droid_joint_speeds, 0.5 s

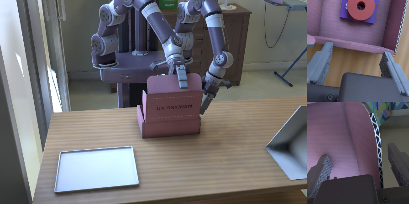R joints -39 23 17 96 -96 33 32, 556 62 973, 83 -2 -56, 56 0 83, 94. L joints 11 22 24 99 34 45 -129, 432 174 843, 0 -41 -91, -100 1 0, 80. Torso joints 598. Base. Camera 1639 -242 1514, -87 16 -46, 18 98 1

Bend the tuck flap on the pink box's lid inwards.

[0.02, 0.24, -0.51, -0.13, 1.64, 0.09, -1.60, 0.00, 0.00, 0.00, 0.00, 0.00, 0.00, 0.00, 0.00, 0.15, 0.000, 0.000, 0.000, 0.000]
